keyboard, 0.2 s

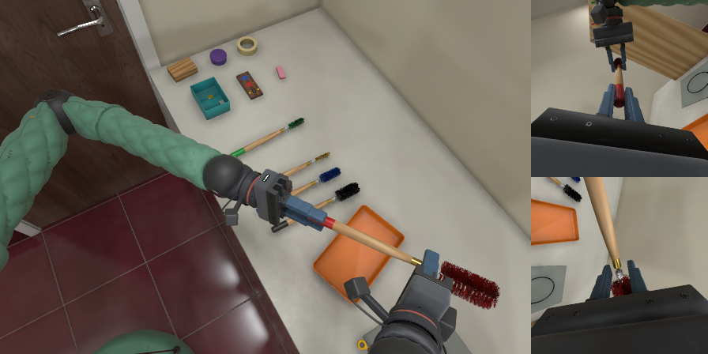R 276 525 91, 53 50 69, 10 -84 54, 28. L 116 564 178, 84 -21 -50, 10 97 -24, 17. Camera 927, 3 91 42, 100 -4 0

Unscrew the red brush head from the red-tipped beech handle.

R> d1 s2 k8 e2 j5 L> d1 f1 i21 q5 l12 x17
